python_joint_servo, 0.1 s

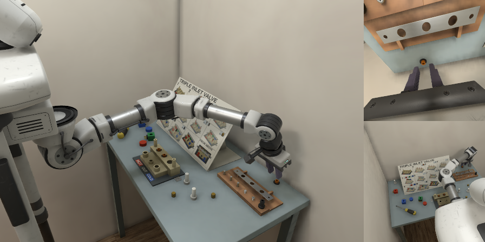R joints -8 99 93 71 100 81 114, 873 -291 54, 37 1 -93, -2 100 1, 26. Torso joints 545. Base. Camera 208 -750 646, 46 76 -47, 86 -51 1
arm.servo_j([-0.133, 1.725, 1.628, 1.241, 1.751, 1.410, 1.995])
arm.gripper.move(0.026)
torso.move(0.545)
base.move(0.000, 0.000, 0.000)

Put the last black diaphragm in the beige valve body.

arm.servo_j([-0.112, 1.702, 1.646, 1.196, 1.771, 1.377, 2.022])
